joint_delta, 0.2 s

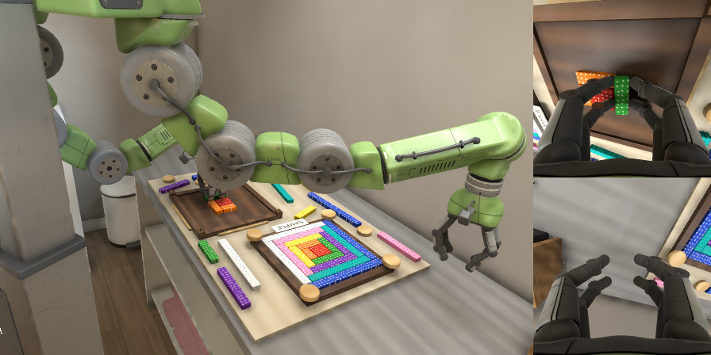R joints 58 39 38 31 128 138 -12, 390 -689 139, 0 0 -100, 13 99 0, 33, tips 18 -25 147, 18 25 147, -18 25 146, -18 -25 147. L joints -22 -4 40 80 126 159 22, 432 -11 44, -11 -21 -97, 45 86 -24, 20, tips 18 17 146, 18 -19 146, -18 -18 146, -18 18 146. Torso joints 682. Base. Camera -375 -681 594, 78 47 -42, 53 -84 5

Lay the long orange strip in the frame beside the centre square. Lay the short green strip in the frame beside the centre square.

R500501498501500500500499i500500500m500499500r500499500 L499495512496495507496506t500504500i500496500m500496500r500504500 B500500500
